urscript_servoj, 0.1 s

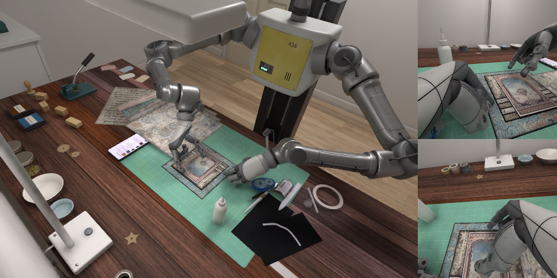R joints 61 44 -58 97 -123 60 -85, 637 -4 50, -8 63 -77, 93 -23 -28, 47, tips 12 8 134, 16 95 136, 7 47 80, -11 44 71. L joints 39 61 -51 118 -147 36 -93, 567 102 15, 13 -64 -76, -99 0 -17, 0, tips 22 -48 87, 19 -51 134, 6 -47 80, -11 -43 71. Torso joints 591. Camera 1074 375 696, -59 -43 -68, -64 76 8
servoj([1.0603, 0.7660, -1.0060, 1.6939, -2.1499, 1.0458, -1.4765]) # right
rq_move(139) # right
set_thumb([0.012, 0.008, 0.134]) # right
set_index([0.016, 0.095, 0.136]) # right
set_middle([0.007, 0.047, 0.080]) # right
set_ring([-0.011, 0.044, 0.071]) # right
servoj([0.6729, 1.0646, -0.8973, 2.0525, -2.5646, 0.6238, -1.6195]) # left
rq_move(255) # left
set_thumb([0.022, -0.048, 0.087]) # left
set_index([0.019, -0.051, 0.134]) # left
set_middle([0.006, -0.047, 0.080]) # left
set_ring([-0.011, -0.043, 0.071]) # left
set_torso([0.591])

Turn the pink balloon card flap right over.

servoj([1.0563, 0.7685, -1.0090, 1.6915, -2.1469, 1.0420, -1.4841]) # right
set_thumb([0.011, 0.007, 0.134]) # right
set_index([0.016, 0.094, 0.136]) # right
set_middle([0.007, 0.047, 0.081]) # right
servoj([0.6660, 1.0562, -0.9012, 2.0447, -2.5744, 0.6212, -1.6211]) # left
set_index([0.019, -0.052, 0.134]) # left
